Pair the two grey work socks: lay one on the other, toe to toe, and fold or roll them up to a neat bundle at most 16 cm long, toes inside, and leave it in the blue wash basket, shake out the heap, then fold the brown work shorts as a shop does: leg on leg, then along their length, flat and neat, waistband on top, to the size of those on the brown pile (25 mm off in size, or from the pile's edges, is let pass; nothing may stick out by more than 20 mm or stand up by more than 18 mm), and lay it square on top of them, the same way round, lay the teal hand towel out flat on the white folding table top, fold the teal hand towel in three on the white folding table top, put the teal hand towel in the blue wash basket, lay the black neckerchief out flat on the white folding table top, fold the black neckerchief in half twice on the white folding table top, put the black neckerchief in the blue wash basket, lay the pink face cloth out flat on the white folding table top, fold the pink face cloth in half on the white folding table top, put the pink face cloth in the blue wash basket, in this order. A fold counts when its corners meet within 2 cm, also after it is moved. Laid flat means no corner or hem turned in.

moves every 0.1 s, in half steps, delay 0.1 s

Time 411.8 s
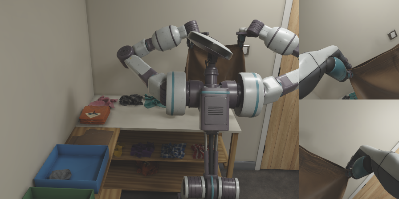C524 R658610728503588547506453588000t521549654i529568655m505563654e742619617 L572610733503588547494547412000t522454654i531437655m504442654e462621689

hold
hold
hold
hold
hold
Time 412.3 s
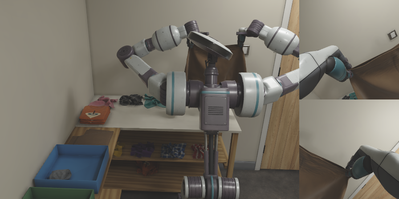C524 R658610728503588547506453588000t521549654i529568655m505563654e742619617 L572610733503588547494547412000t522454654i531437655m504442654e462621689

B498497500
B493492500
B487485500
B482479500
B477473500
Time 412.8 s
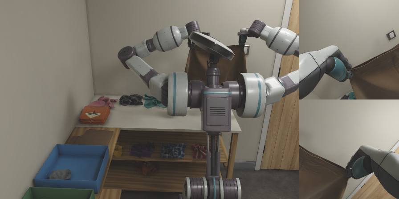C524 R662610724504588547506453588000t521549654i529568655m505563654e746619612 L576611729503589546494546412000t522454654i531437655m504442654e467621684

B473468500
B470465500
B469464500
B469464500
B470465500
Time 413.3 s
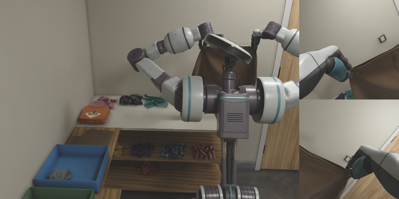C524 R679610706503588547506453588000t521549654i529568655m505563654e763619595 L593610712503588547494547412000t522454654i531437655m504442654e484621668

B473468500
B476471500
B480476500
B485482500
B491489500
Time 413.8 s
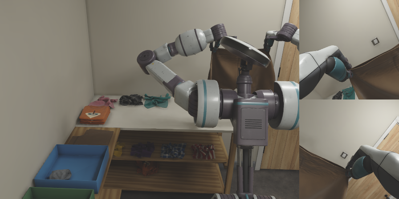C524 R693610693503588547506453588000t521549654i529568655m505563654e776619583 L607610699503588547494547412000t522454654i531437655m504442654e497621655

hold
hold
B500500500
hold
hold
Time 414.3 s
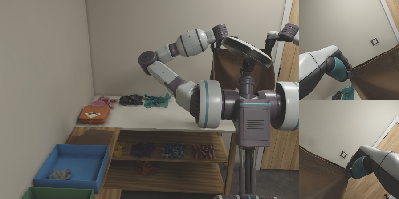C524 R693610693503588547506453588000t521549654i529568655m505563654e777619582 L607611699503589546494547412000t522454654i531437655m504442654e498621654

hold
hold
hold
hold
hold
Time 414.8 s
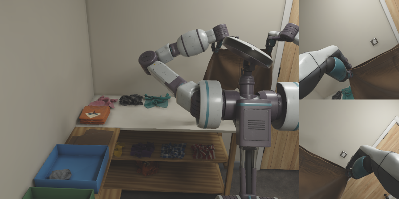C524 R693610693503588547506453588000t521549654i529568655m505563654e777619582 L607610698503588547494547412000t522454654i531437655m504442654e498621654

hold
hold
hold
L500500500
hold
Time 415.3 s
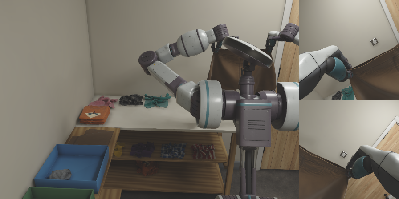C524 R694610692503588547506453588000t521549654i529568655m505563654e777619582 L608610698503588547494547412000t522454654i531437655m504442654e498621654

hold
hold
R500498498
hold
hold
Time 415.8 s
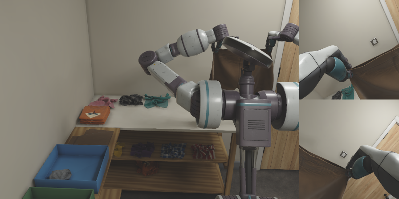C524 R694610692503588547506453588000t521549654i529568655m505563654e777619582 L608610698503588547494547412000t522454654i531437655m504442654e498621654

hold
hold
hold
hold
hold
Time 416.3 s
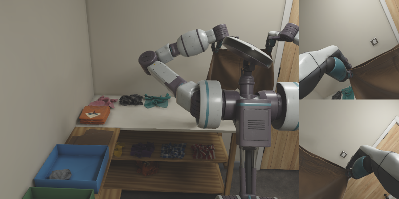C524 R693610692503588547506453588000t521549654i529568655m505563654e777619582 L608610698503588547494547412000t522454654i531437655m504442654e498621654

hold
hold
hold
hold
hold
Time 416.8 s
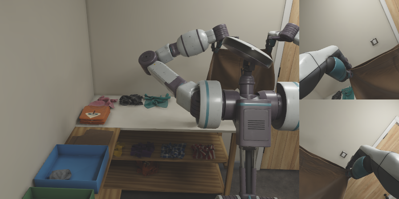C524 R693610692503588547506453588000t521549654i529568655m505563654e777619582 L608610698503588547494547412000t522454654i531437655m504442654e498621654

hold
hold
hold
hold
hold
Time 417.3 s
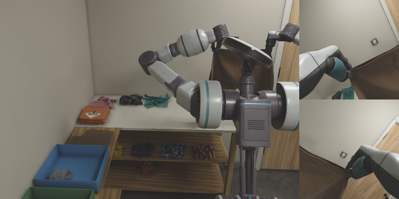C524 R693610692503588547506453588000t521549654i529568655m505563654e777619582 L608610698503588547494547412000t522454654i531437655m504442654e498621654

hold
hold
R491500487498500500500 L491500487498500500500
R482500474494500501500 L480500474496500502500
R468500457490500501500 L468500459492500501500e463472469
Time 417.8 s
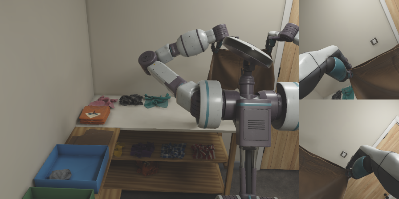C524 R692610690503589545506455589000t521549654i529568655m505563654e777618582 L606610696503589545494546411000t522454654i531437655m504442654e497621653

R457502446488500501500 L457502446488500501500e448462455
R445506437486500501500 L445506437484500501500e437456440
R442510435482500500500 L440514434482500500500e437476442
R441516441480500500500 L439516440482500500500e442494449
R440520449480500500500 L440520449480500502500e448508457
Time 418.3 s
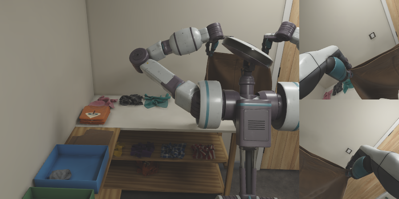C524 R679613674502594534506466594000t521549654i529568655m505562654e774612586 L593613680503594534494534406000t522454654i531437655m504442654e482614640

R439528458480500500500 L439528458480500502500
R437534462482500500500 L439536464480500502500
R435548466482500500500e472474544 L435546468482500502500
R434558470480500502500e470476544 L434558470482500502500
R438568474480500502500 L436568474482500500500
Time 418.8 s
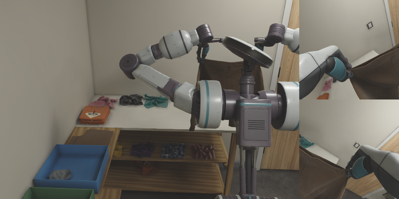C524 R663624664501598518507482598000t521549654i529568655m505562654e767605596 L577624670501598519493519402000t522454654i531437655m504442654e468622627

R441574481482500500500 L441574481482500500500
R449576491484500501500 L449574489484500503500
R456576500486500501500e474504548 L456574498484500503500e461534446
R461576507490500501500e476508544 L461576505488500501500
R463578507492500501500e476514544 L463578507490500501500e468542451
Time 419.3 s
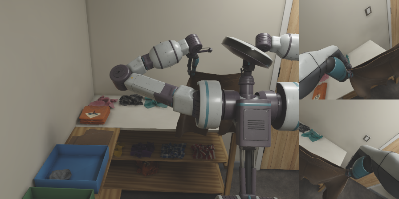C524 R650643662501600505507495600000t521549654i529568655m505562654e760605609 L564644667500600505493505400000t522454654i531437655m504442654e456632613

R463582507492500501500e476522546 L463582507492500501500
R465586509492500501500e474526546 L463584511494500499500
R467588513492500501500e476530546 L467586511494500499500
R471588513494500501500e474534544 L471586511492500499500
R475590512494500501500e478540540 L477588512492500501500
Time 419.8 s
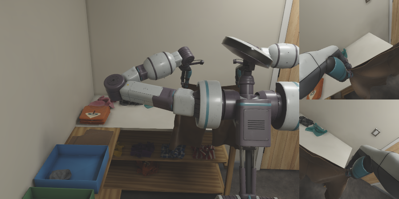C524 R641666664500600498507502600000t521549654i529568655m505562654e753612621 L555666670500600498493498400000t522454654i531437655m504442654e450641601

R479590512494500499500e481540538 L479590512494500501500
R483588513494500499500e483544535 L483588513494500499500
R487588511494500501500e486544527 L485586511496500500500
R489590509e492546523 L489588509496500500500
R493586509e492548519 L493586509e497514490
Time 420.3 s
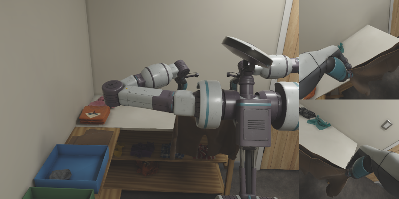C524 R636689667500600492507508599000t521549654i529568655m505562654e749623629 L551689673500600493493493401000t522454654i531437655m504442654e448647595

R493588509e492552519 L493588509e499518490
R493588511e492548517 L495586512
R495590512e491550515 L495590510
R497592510e493552513 L495590510
R499582510 L497580510
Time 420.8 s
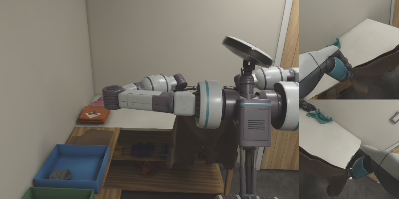C524 R635712670500600492507508599000t521549654i529568655m505562654e746637634 L549713675500600492493492401000t522454654i531437655m504442654e447653594

R499570510 L499568510
R499552506 L501552508
R500538504 L502538504
R500518502 L500518502
R500506500
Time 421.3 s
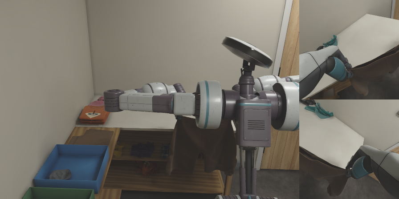C524 R635725671499600493507507599000t521549654i529568655m505562654e745645635 L549726677500600492493492401000t522454654i531437655m504442654e448657595

hold
hold
hold
L500500500
hold
